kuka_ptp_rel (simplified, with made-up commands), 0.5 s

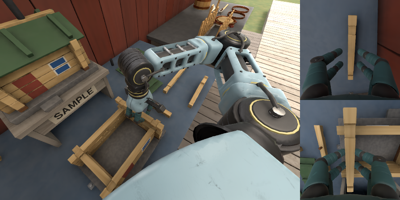R joints 86 53 -81 139 -87 96 155, 312 -139 937, 0 0 -100, -34 94 0, 15, tips 19 -15 129, 19 16 130, -19 16 130, -19 -15 130. L joints 99 62 -116 55 -76 78 -1, 513 543 869, 0 0 -100, 99 14 0, 34, tips 18 25 131, 19 -25 131, -19 -25 131, -19 25 131. Torso joints 647. Base. Camera 113 -41 1337, 47 -33 -81, -57 -82 0

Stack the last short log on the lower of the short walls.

R: PTP_REL {A1 -2.14, A2 0.20, A3 -1.91, A4 0.37, A5 -3.77, A6 -1.84, A7 -0.03}
R: GRIP(0.4)
L: PTP_REL {A1 -4.60, A2 -2.21, A3 0.46, A4 -3.54, A5 1.70, A6 -3.17, A7 -2.00}
L: GRIP(34.8)
